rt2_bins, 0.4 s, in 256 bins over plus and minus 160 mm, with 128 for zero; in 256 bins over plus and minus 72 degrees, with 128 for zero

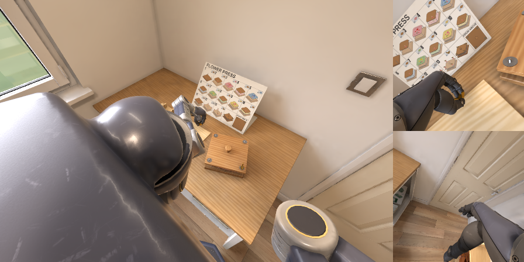R 421 -256 1135, 0 0 -100, 100 0 0, 96, tips 15 -12 123, 21 106 124, 4 106 125, -13 107 122, -28 104 102. L 449 630 851, 0 1 -100, -99 -16 0, 7, tips 16 -36 124, 23 -58 125, 6 -59 125, -10 -41 59, -22 -41 53. Base. Head 58 50. Camera 75 68 1586, 34 54 -77, 85 -53 0

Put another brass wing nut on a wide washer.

0 128 128 128 128 128 128 0 128 128 128 128 128 128 128 128 128 128 128 128 128 128 128 129 114 178 128 127 166 255 128 127 128 128 129 128 128 129 128 128 127 127 128 128 128 128 128 128 128 128
